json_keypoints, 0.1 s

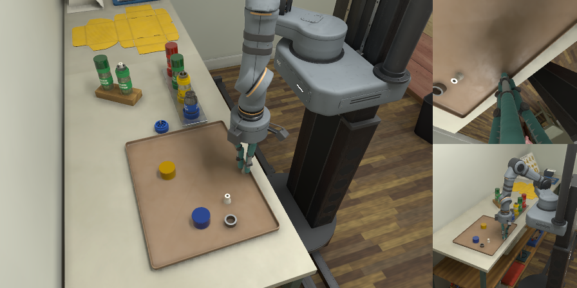R 315 145 35, 0 0 -100, 1 -100 0, 12. Base. Camera 588 718 766, -21 -67 -71, -95 31 0
{"arm": {"points": [315.0, 145.6, 154.8, 314.8, 161.5, 34.7, 315.0, 129.1, 34.8]}, "base": [0.0, 0.0, 0.000]}

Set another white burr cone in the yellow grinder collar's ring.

{"arm": {"points": [315.0, 144.0, 167.0, 314.9, 153.7, 46.9, 315.0, 133.7, 47.0]}, "base": [0.0, -0.1, 0.000]}
